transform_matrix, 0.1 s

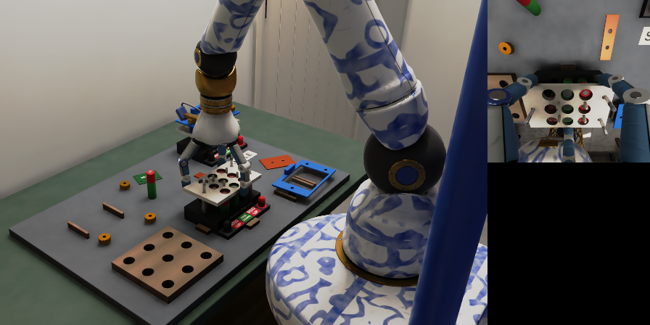R 432 -27 91, 0 1 -100, -50 -86 0, 109, tips 0 -61 147, 53 29 147, -57 33 147. Base. Camera -161 666 630, 53 -70 -48, -79 -61 2
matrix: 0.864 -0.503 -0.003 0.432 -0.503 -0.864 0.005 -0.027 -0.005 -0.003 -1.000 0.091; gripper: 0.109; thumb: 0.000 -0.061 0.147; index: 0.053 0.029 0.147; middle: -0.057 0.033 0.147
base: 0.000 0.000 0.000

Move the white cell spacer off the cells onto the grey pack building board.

matrix: 0.864 -0.503 -0.004 0.431 -0.503 -0.864 0.005 -0.027 -0.006 -0.002 -1.000 0.096; gripper: 0.095; thumb: 0.000 -0.051 0.147; index: 0.035 0.026 0.146; middle: -0.036 0.021 0.147
